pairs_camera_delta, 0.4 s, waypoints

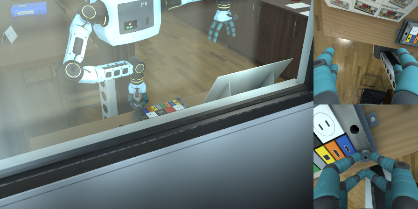R -91 2 1785, 2 81 58, -100 4 -3, 14, tips 19 -15 130, 19 15 130, -19 6 127, -19 -5 128. L 321 -338 1799, 3 86 51, -81 31 -50, 112, tips 19 66 131, 19 -66 131, -19 -66 131, -19 66 131. Base. Camera 966, -3 -86 -51

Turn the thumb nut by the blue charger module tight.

R: position x=+15 y=+3 z=-8 rotation rx=+1.5 ry=+51.9 rz=+30.6 grip=-14 thumb thumb_x=+0 thumb_y=+14 thumb_z=-6 index index_x=+0 index_y=-21 index_z=-10 middle middle_x=+0 middle_y=-12 middle_z=-7 ring ring_x=+0 ring_y=+12 ring_z=-7 | L: position x=+0 y=+0 z=+0 rotation rx=+0.0 ry=+0.1 rz=-0.1
